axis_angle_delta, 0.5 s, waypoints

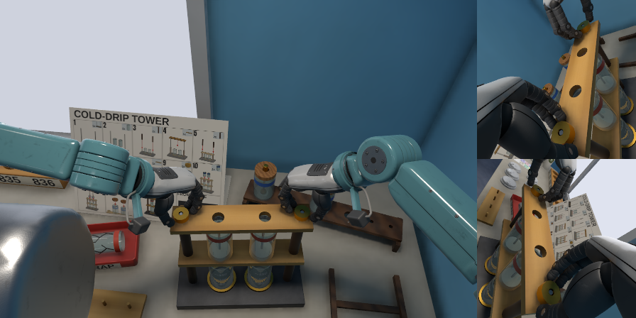R 442 -294 305, 0 0 -100, 46 89 -1, 33, tips 14 22 124, 24 69 125, 6 70 125. L 407 -66 304, -1 0 -100, -77 64 1, 32, tips 16 -23 124, 24 -70 125, 6 -70 125. Base. Camera 15 -220 894, 68 8 -73, 12 -99 1

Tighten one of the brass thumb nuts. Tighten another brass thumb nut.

right position: 0.0 0.1 0.1; rotation: 0.01 0.00 1.00 30.4; gripper: 0.9; thumb: 0.2 1.9 -0.4; index: -0.1 -0.8 -0.1; middle: 0.0 -0.9 -0.2
left position: 0.1 -0.1 0.1; rotation: -0.01 -0.01 1.00 29.6; gripper: 0.9; thumb: 0.1 -1.7 -0.4; index: -0.1 0.8 -0.1; middle: 0.0 0.7 -0.2
base: 0.0 0.0 0.0
